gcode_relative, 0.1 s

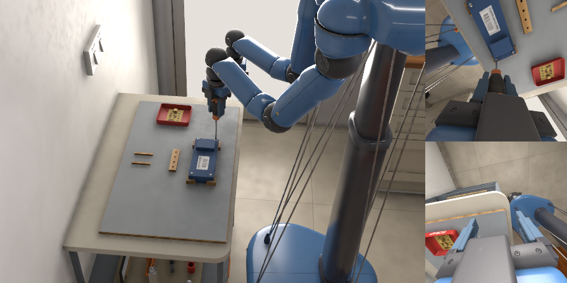R 312 -453 102, 0 0 -100, -100 8 0, 86. L 379 -182 195, 0 0 -100, 76 -65 0, 33. Base. Camera 376 1392 1468, 1 -74 -67, -100 -1 0

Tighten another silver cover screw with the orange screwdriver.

T2 G91 G1 X0.1 Y-0.1 Z-1.8 A0.0 B0.0 C0.3 S0.0
